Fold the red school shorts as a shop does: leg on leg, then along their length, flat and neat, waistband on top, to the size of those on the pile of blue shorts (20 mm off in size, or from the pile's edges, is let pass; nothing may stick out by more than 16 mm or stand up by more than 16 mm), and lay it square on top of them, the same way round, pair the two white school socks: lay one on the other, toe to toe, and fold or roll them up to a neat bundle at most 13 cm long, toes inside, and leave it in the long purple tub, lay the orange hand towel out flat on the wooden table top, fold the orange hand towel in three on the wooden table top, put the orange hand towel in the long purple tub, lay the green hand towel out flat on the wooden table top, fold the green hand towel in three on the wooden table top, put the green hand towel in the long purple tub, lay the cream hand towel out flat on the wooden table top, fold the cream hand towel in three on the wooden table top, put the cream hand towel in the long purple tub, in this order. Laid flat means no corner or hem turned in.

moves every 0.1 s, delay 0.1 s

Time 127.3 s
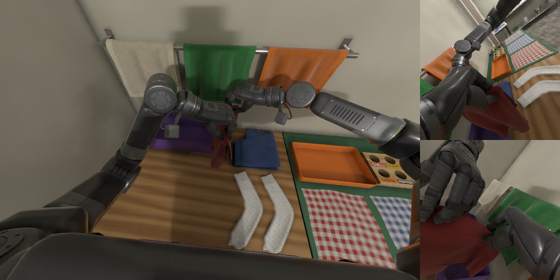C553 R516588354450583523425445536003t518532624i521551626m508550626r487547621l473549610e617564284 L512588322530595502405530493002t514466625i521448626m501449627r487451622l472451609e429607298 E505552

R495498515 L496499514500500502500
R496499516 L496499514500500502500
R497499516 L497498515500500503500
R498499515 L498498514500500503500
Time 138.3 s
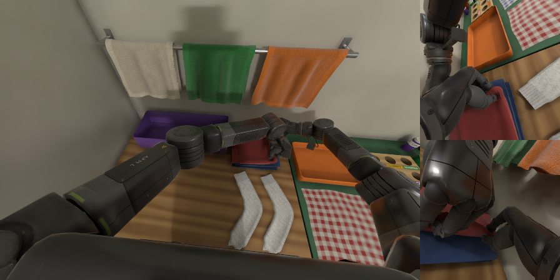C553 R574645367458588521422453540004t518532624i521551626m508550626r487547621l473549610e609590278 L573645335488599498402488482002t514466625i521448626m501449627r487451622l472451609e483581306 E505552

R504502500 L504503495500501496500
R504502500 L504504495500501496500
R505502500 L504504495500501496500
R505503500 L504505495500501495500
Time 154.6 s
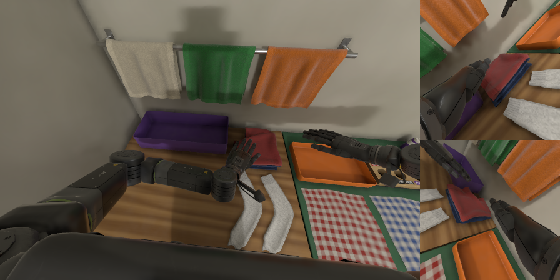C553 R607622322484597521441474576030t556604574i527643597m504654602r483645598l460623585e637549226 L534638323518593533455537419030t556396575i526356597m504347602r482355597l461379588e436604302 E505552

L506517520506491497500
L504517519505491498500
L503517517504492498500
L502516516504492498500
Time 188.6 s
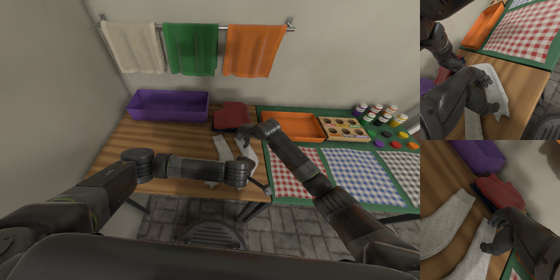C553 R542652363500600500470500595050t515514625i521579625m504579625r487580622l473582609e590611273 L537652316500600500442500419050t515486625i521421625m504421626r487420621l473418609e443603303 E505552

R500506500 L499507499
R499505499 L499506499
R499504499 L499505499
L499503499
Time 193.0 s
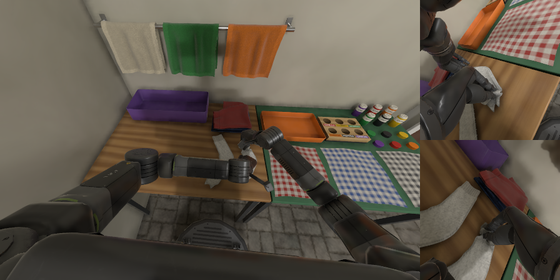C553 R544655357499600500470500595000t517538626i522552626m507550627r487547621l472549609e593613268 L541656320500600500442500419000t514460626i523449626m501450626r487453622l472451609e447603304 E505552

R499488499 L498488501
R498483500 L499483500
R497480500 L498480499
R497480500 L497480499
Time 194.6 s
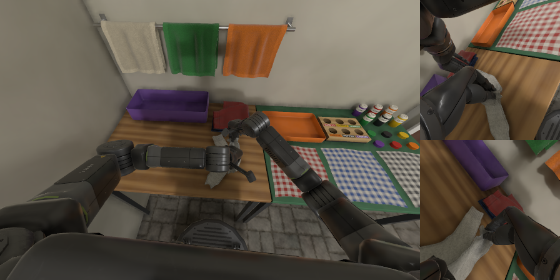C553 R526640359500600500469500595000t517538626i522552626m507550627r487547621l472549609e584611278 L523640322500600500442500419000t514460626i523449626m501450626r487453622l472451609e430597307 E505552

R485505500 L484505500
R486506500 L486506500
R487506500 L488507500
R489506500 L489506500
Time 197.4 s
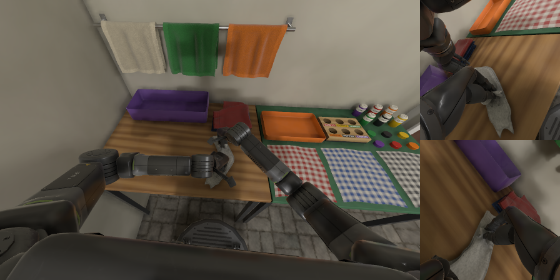C553 R515654359500600500469500595000t517538626i522552626m507550627r487547621l472549609e574615278 L512654323500600500442500419000t514460626i523449626m501450626r487453622l472451609e418600300 E505552

L499503499
R500501499
hold
hold
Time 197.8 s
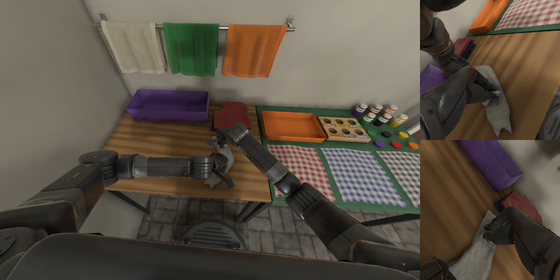C553 R514655360500600500469500595000t517538626i522552626m507550627r487547621l472549609e573615278 L511655323500600500442500419000t514460626i523449626m501450626r487453622l472451609e418600300 E505552

hold
R500501500t502536483i498483493m498490494r500503501l499503500 L499500498t505462482i496519491m503508495r500497500l500497500
R499501502t500513494i499501499m497504498r499512502l497513502 L498500497t503486494i498501498m502495499r499489501l498488502
R499500503t499486499i501521501m498521500r499529502l498525501 L498500496t501515499i499479501m502475502r498470502l498476501
R499500503t500476499i503522500m499529501r499528500l501526500 L498500496t501525499i500474499m501478500r499471500l500475500
R499500503t499470499i502524498m500523499r501519499 L498500497t502532499i498475499m502481499r501480499
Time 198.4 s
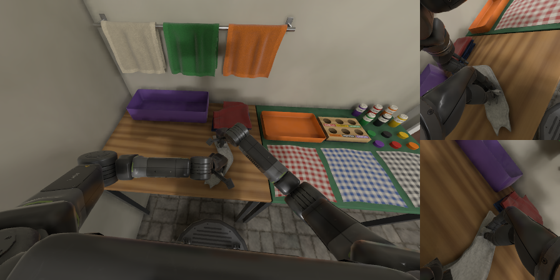C553 R514655361500600500469500595002t516540624i520557627m504556626r486560623l470561611e573615278 L511655322500600500442500419001t514458625i522443626m503442626r486441623l470439611e417600300 E505552

R499499503t499482499i501518496m500513498r501508498l501509499 L498500497t501521499i498481497m502483498r502492498l501490499
R499499503i500513496m500507498l501505499 L498500497t500512498i498488497m502486498l501494499e498497501
R499499503t500499500i500505499m500503500 L498499497t500503500i499493498m501489499l501496499
R499499503t500501501i499497502m500500501 L498499497t500498500i500502501m500495499
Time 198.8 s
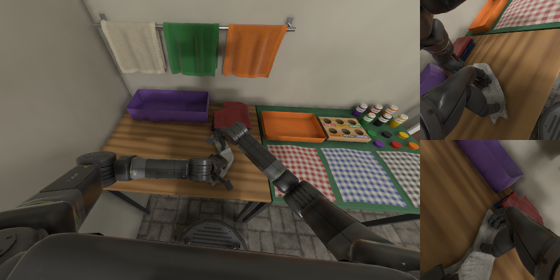C553 R514655362500600500469500595055t515513624i521585623m504580625r487579621l472580610e572614279 L510655321500600500442500419059t515489624i520415623m505416624r488420622l472420610e416600299 E505552

R500499502i500494503 L498499496t500488500i501508502m499501501r500502500l501501500
R499498502t500506500i500496501m499500500r500497500l500497500 L498499496t501476497i501515501m499508501
R499499503t501511499i500495500m500499499 L498499496t502466492i500519498m499512500
R499499503t501515498i500494499m500498499r500497500l500497500 L498500496i500516497m500512499r500503500l500503500
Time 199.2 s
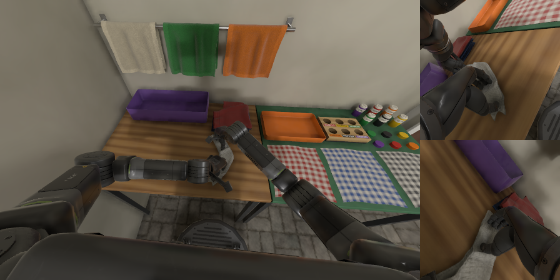C553 R513655363500600500469500595051t515514625i521581625m504580625r487579621l472581609e571614280 L509655320500600500442500419045t516479623i521421625m505416624r488421622l473420609e415600299 E505552

R500499503t501509499m500497500r500497500l500498500 L499500496t501489497i500509498m500509499r500507500l500507500
R499499502t500503499i500497500m500497500r500496500l500496500 L499499496t499504503i500502501m500506500r500509500l500509500
R499499502t500499500m500497500r500495500l500496500 L498499496t499509505i500499502r500508500l500508500
R499499502t499498501l500496500 L498499496t499509504m500502501r500506500l500505500
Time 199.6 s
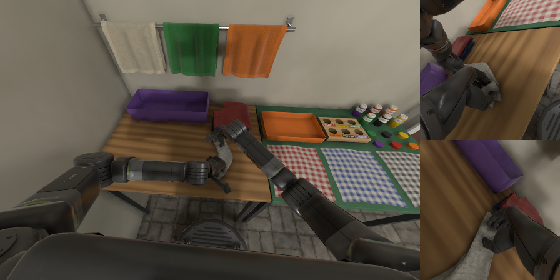C553 R513655365500600500469500595034t516526623i521575625m504577625r487575621l472577609e570614281 L508655318500600500442500419010t517457619i521435623m504428624r488428622l473426609e415600298 E505552

R499499503t499498501 L498499497t499507503r500504500l500504500
Rr500499500 L499500498r500503500l500503500
Rr500499500l500499500 Lt500503501r500503500l500503500
Lt500503500
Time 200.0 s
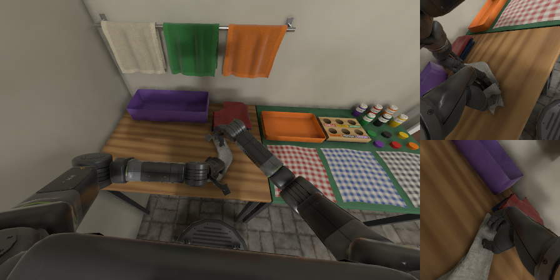C553 R512655366500600500469500595036t515524624i521574625m504575625r487571621l472573609e569613282 L508655318500600500442500419020t515466623i521434625m504430625r488434622l472432609e414600298 E505552

Rt500499500r500499500 L500499499
Li500499500
Lt500502501
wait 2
Ri500501500
R501499499 Lt500501500
hold
R501499499
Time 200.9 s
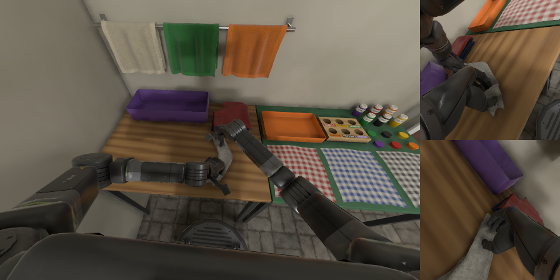C553 R513655366500600500469500595037t515523624i521575625m504575625r487570621l472572609e570613282 L508655318500600500442500419024t515471624i521433625m504430625r488436622l472434609e414600298 E505552

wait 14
R500499500t500498500m500501500r500501500l500501500 L500499498t500502501i500498501m500499501r500498500l500498500
Rt500494501i500503501m500504501r500506501l500506500 L500499498501500499500t500509501i500493501m500494501r500491501l500491501
R500499501t500490501i500506501m500507501r500511500l501508500 L499499498t500515500i500487500m500490500r500486500l500487500
R500499501t500490500i500506500r500511500l501508500 L499499498t500515500i500488500m500490500r500489500l500485500
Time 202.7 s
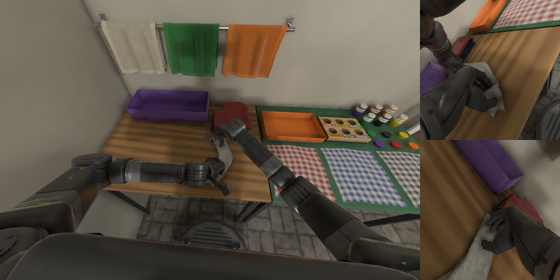C553 R513655366500600500469500595042t515520625i521577626m504577625r487573622l472576609e569613282 L507655317501600501442501419033t515475625i521429626m504427625r488431622l472429610e414600297 E505552

R499499501t500492500m500504500l501506500 L499499497t500513499i500490500m500492500r500489499l500490499
R499499501t500494499l500505500 L499499497t500507500i500496500
R500499501 L499499497t500502500i500499500m500499500
R500499501 Lt500499500
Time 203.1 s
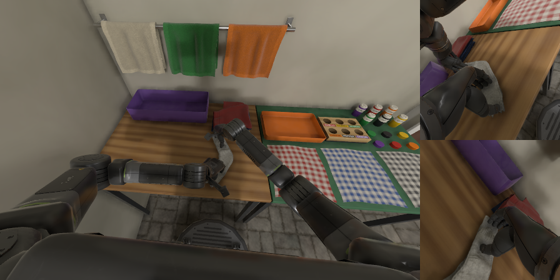C553 R512655367500600500469500595057t515510624i521582625m504582625r487582622l473584609e569613282 L507655316501600501442501419057t515490624i521418625m504418625r488418621l472416609e413601297 E505552

R500499501t500501500 L499499497
R500499501
Rt500502500
hold
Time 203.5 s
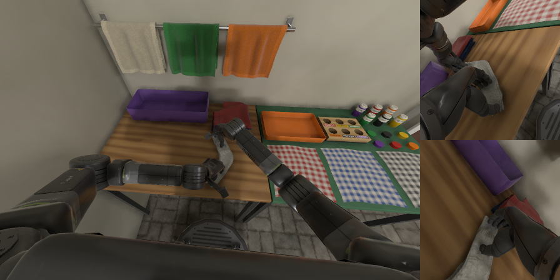C553 R512655368500600500469500595057t515510624i521582625m504582625r487582622l473585609e569612283 L506655316501600501442501419056t515489624i521418625m504418625r488417621l472416609e412601296 E505552

hold
R500494499 L500496499
R500489499 L500493499
R501485500e505495504 L500489499501500500500
R503484499 L499487500
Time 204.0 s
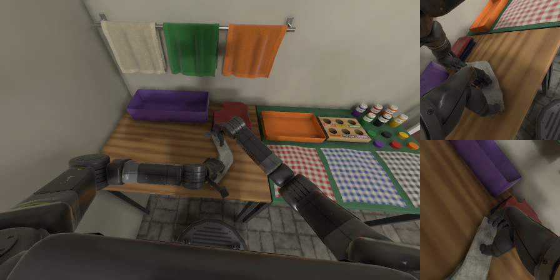C553 R512653368500600500469500595056t515511624i521582625m504582625r487582622l473585609e569612283 L506654316501600501442501419055t515489624i521418625m504418625r488417621l472416609e412600297 E505552

R504482498 L499485500500499500500
R506482496 L499485501500497500500
R508483494 L498486502499494500500
R510485493 L497487503499492501500
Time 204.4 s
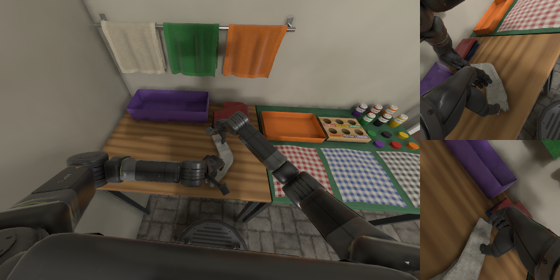C553 R514646367500600500470500595056t515511624i521582625m504582625r487582622l473585609e571610284 L506648316501600501444502417055t515489624i521418625m504418625r488417621l472416609e412599298 E505552

R510488493 L498489503499492501500
R509491493 L498491502499493501500
R506494495
hold
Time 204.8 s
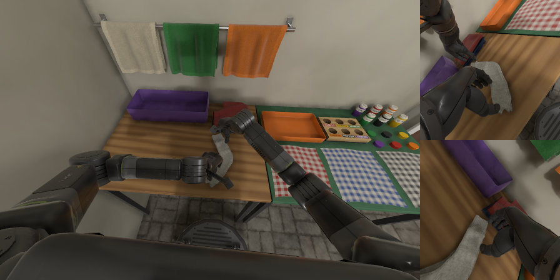C553 R518642364500600500470500595056t515511624i521582625m504582625r487582622l473585609e576610283 L504644318500600500454500411055t515489624i521418625m504418625r488417621l472416609e413599299 E505552

hold
hold
R508497498 L500498500501499500500l500499500
R517494496501500501500 L501498500e501497503
R525492494 L502498500500499500500e502497503
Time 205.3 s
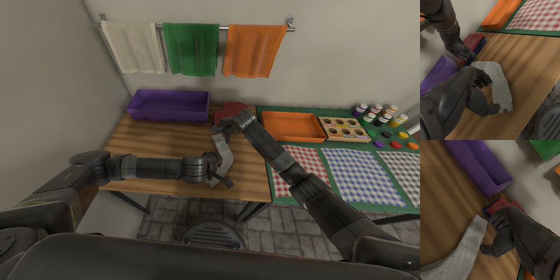C553 R519641364500600500469500595056t515511624i521582625m504582625r487582622l473585609e577610283 L505644318500600500454500411055t515489624i521418625m504418625r488417621l472416609e414599299 E505552

R528491492502500501500 L503498501500499500500
R531491491502500500500 L503498502500498500500
R533490490502500500500 L504498503500497500500
R535488489503500501500 L505498505500497500500
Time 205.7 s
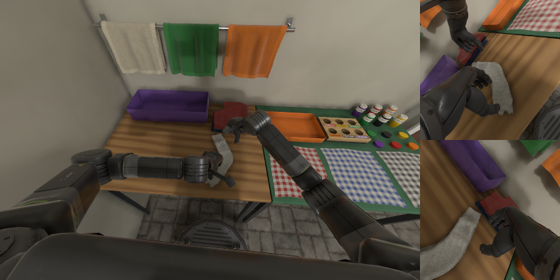C553 R530638362499600502470498595056t515511624i521582625m504582625r487582622l473585609e586610278 L505644319500600500456500410055t515489624i521418625m504418625r488417621l472415609e415598300 E505552

R537488488503500501500 L505499507500496500500
R537487487503500501500 L507499510500495500500
R536487486503500501500 L511500512500494500500
R536486485503501501500 L515502518500491500500
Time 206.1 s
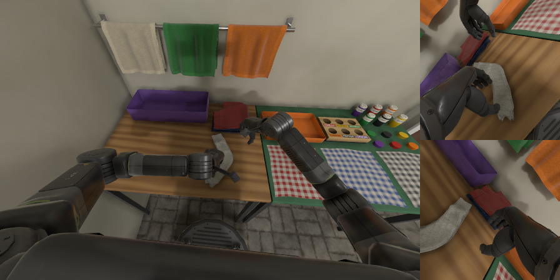C553 R546633357498600507470493595056t515511624i521582625m504582625r487582622l473585609e601608268 L508644323500600500462500408055t515489624i521418625m504418625r488417621l472415609e420600301 E505552

R535486484504501501500 L517504523500489500500
R533487483504501501500 L518506525501490500500
R531487482504501501500 L516507522501491500500e524502506
R529487482504501501500e528485472 L511507515501493500500
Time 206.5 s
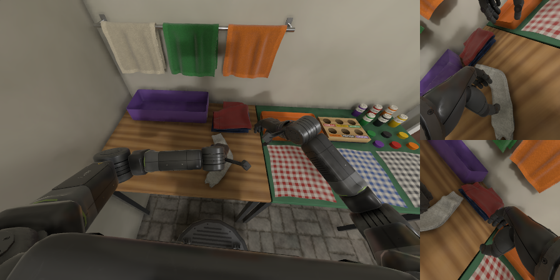C553 R561628350496599513471487595056t515511624i521582625m504582625r487582622l473585609e612604257 L515646332500600500475500403055t515489624i521418625m504418625r488417621l472415609e430601304 E505552

R527487482504501501500 L505508508
R524487483504501502500 L501509503
R520489483504502502500 L499510500
R518490484504502501500 L499511499
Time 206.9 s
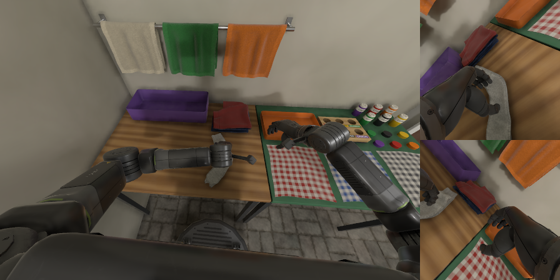C553 R572623343494598519473480594056t515511624i521582625m504582625r487582622l473585609e621597245 L517649336500600500480500402055t515489624i521418625m504418625r488417621l472415609e433602303 E505552

R516491485504501500500 L499511499
R513491487503501500500 L499510499
R509493490502501501500 L499508500
R505496494 L499505500
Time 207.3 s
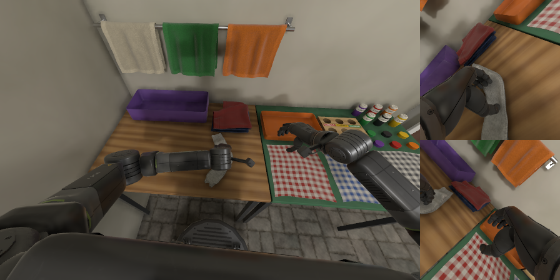C553 R577620339494597524475476594056t515511624i521582625m504582625r487582622l473585609e626593238 L517654335500600500480500402055t515489624i521418625m504418625r488417621l472415609e433603302 E505552

R501498498501500500500
hold
hold
hold
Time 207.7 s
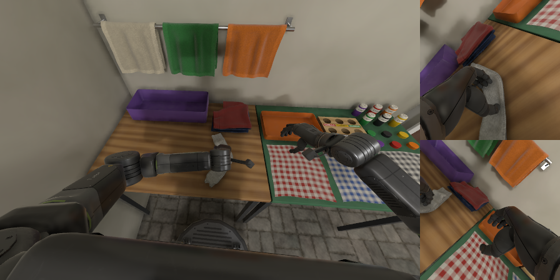C553 R579619337493597525475474593056t515511624i521582625m504582625r487582622l473585609e627591236 L517655336500600500480500402055t515489624i521418625m504418625r488417621l472415609e433604302 E505552

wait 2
L498499500
R498499500
hold
L499500500
hold
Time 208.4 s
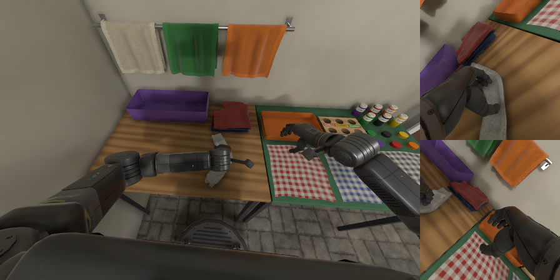C553 R579619337493597525475474593056t515511624i521582625m504582625r487582622l473585609e627591236 L517655336500600500480500402055t515489624i521418625m504418625r488417621l472415609e433604302 E505552

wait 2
L499500500t500496500i500504500m500504500r500504500l501504500
L499501500t500495500i500505500m500505500r500505500l501505500
Lt500495500i500505500m500505500r500505500l500505500
Lt500496500i500505500m500505500r500505500l500505500
Lt500496500i500505500m500505500r500505500l500505500
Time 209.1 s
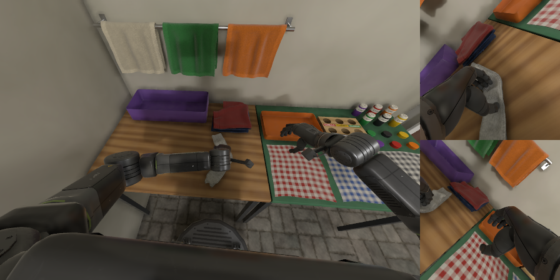C553 R579619337493597525475474593056t515511624i521582625m504582625r487582622l473585609e627591236 L517655336500600501480500402048t515485624i521422625m504422625r488422621l473420609e433604302 E505552

Lt500496500i500505500m500505500r500505500l500505500
Lt500496500i500505500m500505500r500505500l500505500
Lt500496500i500505500m500505500r500505500l500505500
Lt500496500i500505500m500505500r500504500l500505500
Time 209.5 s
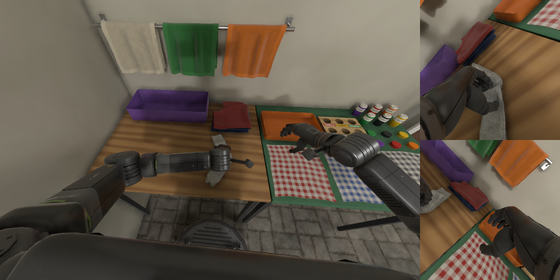C553 R579619337493597525475474593056t515511624i521582625m504582625r487582622l473585609e627591236 L517655336500600501480500402038t515481624i521428625m504428625r488428621l472426609e433604302 E505552

Lt500495500i500505500m500505500r500505500l500505500
Lt500495500i500506500m500505500r500504500l500505500
Lt500495500i500506500m500505500r500504500l500505500
Lt500495500i500506500m500505500r500504500l500505500
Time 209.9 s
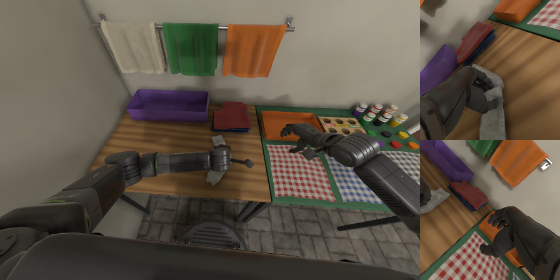C553 R579619337493597525475474593056t515511624i521582625m504582625r487582622l473585609e627591236 L517655336500600501480500402026t515476625i521435626m504435625r488434621l472433609e433604302 E505552

Lt500495500i500506500m500505500r500504500l500505500
Lt500494500i500506500m500505500r500504500l500505500
Lt500494500i500506500m500505500r500505500l500505500
Lt500494500i500507500m500505500r500505500l500505500
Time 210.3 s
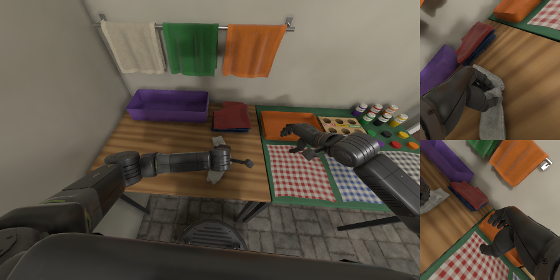C553 R579619337493597525475474593056t515511624i521582625m504582625r487582622l473585609e627591236 L517655336500600501480500402015t515471625i521441626m504440625r488439621l472439609e433604302 E505552

Lt500494500i500507500m500505500r500505500l500505500
Lt500493500i500508499m500505500r500505500l500505500
Lt500492499i500509498m500506500r500505500l501505500
Lt500495499m500506500r500505500l501506500
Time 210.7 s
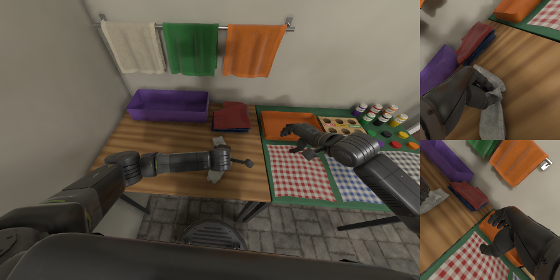C553 R579619337493597525475474593056t515511624i521582625m504582625r487582622l473585609e627591236 L517655336500600501480501402008t515468626i521446627m504445626r488445622l472445609e433604302 E505552

Li500504499m500507499r500505500
Lt500487497i499506498m500504498r500506500
Lt502473491i498513495m500506496r500504500
Lt504462483i498520491m501509494
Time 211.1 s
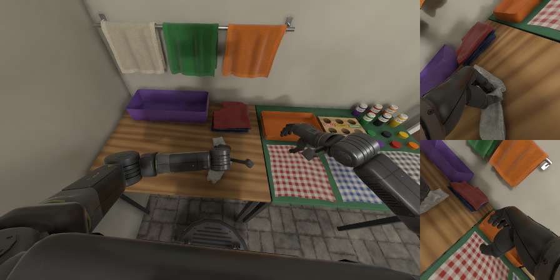C553 R579619337493597525475474593056t515511624i521582625m504582625r487582622l473585609e627591236 L517655336500600500480500402005t515468626i521448626m504448626r487452622l473451609e433604302 E505552

Lt504458480i498523490m501511494
hold
hold
hold
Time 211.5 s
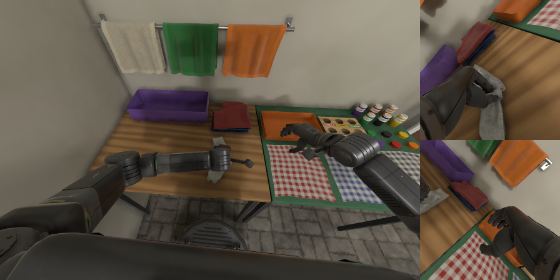C553 R579619337493597525475474593056t515511624i521582625m504582625r487582622l473585609e627591236 L517655336500600500480500402003t516466626i521448626m505448626r487452622l473451609e433604302 E505552

hold
L499497500
L499493500501499499500
L499489501502499499500
R499499500 L499486501503500499500
L499483502503500499500e498493505
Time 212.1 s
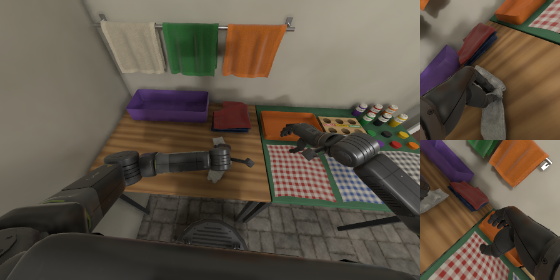C553 R579619337493597525475474593056t515511624i521582625m504582625r487582622l473585609e627591236 L517652336501600502481502402003t516466626i521448626m505448626r487452622l473451609e432603302 E505552

L498482502504500499500
L498481503505500499500
L498480503506500499500
L498479504507500499500t504460480
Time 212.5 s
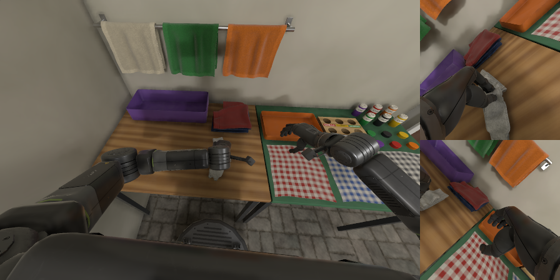C553 R579619337493597525475474593056t515511624i521582625m504582625r487582622l473585609e627591236 L517645337502600508481509402003t516466626i521448626m505448626r487452622l473451609e431601304 E505552

L497479505507500499500
L497479507508500498500
L497479508509500498500e496492505
L497480508509500498500
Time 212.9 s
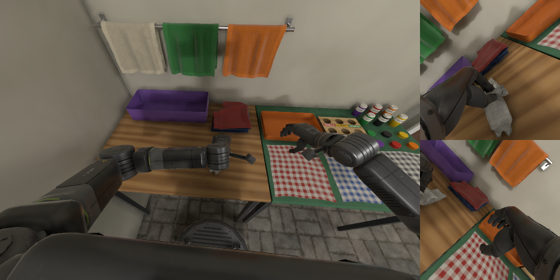C553 R579619337493597525475474593056t515511624i521582625m504582625r487582622l473585609e627591236 L516637340504598519481519404003t516465625i521447626m505447626r487453622l473451609e429599305 E505552

L496481509510500498500
L496482509510500498500
L496484510510500498500
L496485510510500498500i497524489
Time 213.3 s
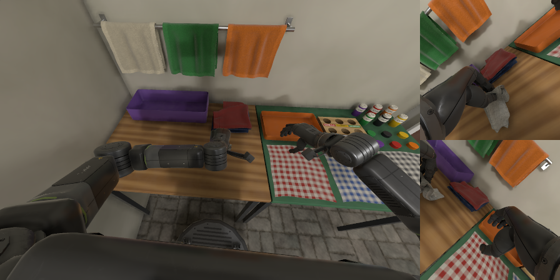C553 R579619337493597525475474593056t515511624i521582625m504582625r487582622l473585609e627591236 L515630344506595531481531407003t516465625i521447626m505447627r487453622l473451609e428597306 E505552

L496487509509500498500
L497489507508500499500
L497491506507500499500
L498494504
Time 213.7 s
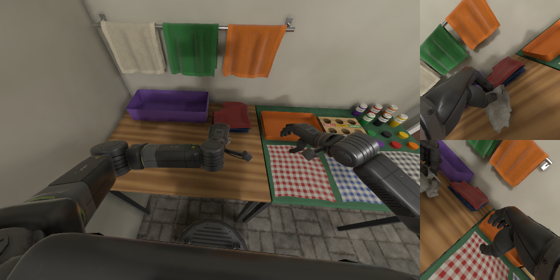C553 R579619337493597525475474593056t515511624i521582625m504582625r487582622l473585609e627591236 L514624348509590543482543412003t516465625i522447626m505447627r487453622l473451609e426596306 E505552

hold
hold
hold
hold
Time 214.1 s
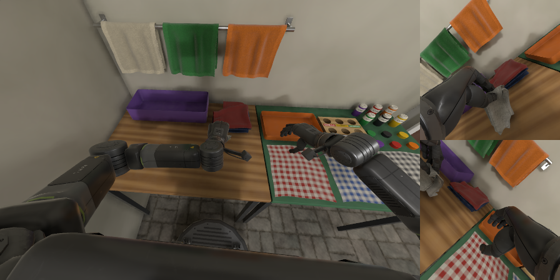C553 R579619337493597525475474593056t515511624i521582625m504582625r487582622l473585609e627591236 L514623350509588546483547413002t516465625i522447626m505447627r487453622l473451609e425596306 E505552

hold
L499499499
hold
hold
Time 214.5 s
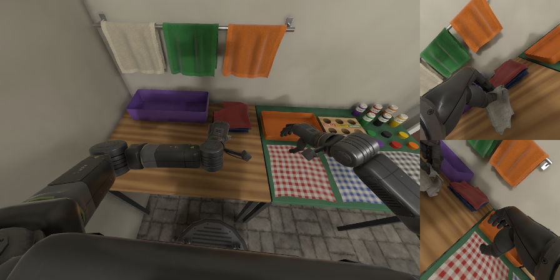C553 R579619337493597525475474593056t515511624i521582625m504582625r487582622l473585609e627591236 L514623349509589546483547413002t516465625i522447626m505447627r487453622l473451609e425596306 E505552

hold
L499501499504502499500
L498502497507503498500e493501497
L498503495509504498500
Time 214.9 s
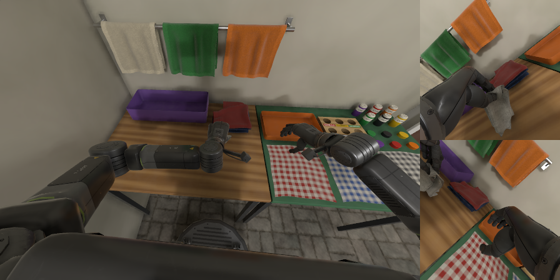C553 R579619337493597525475474593056t515511624i521582625m504582625r487582622l473585609e627591236 L514623349510587548482549415002t516465625i522447626m505447627r487453622l473451609e425596306 E505552

L498503494510504497500
L498505493511505497500
L497506493511505497500
L497506492510505497500
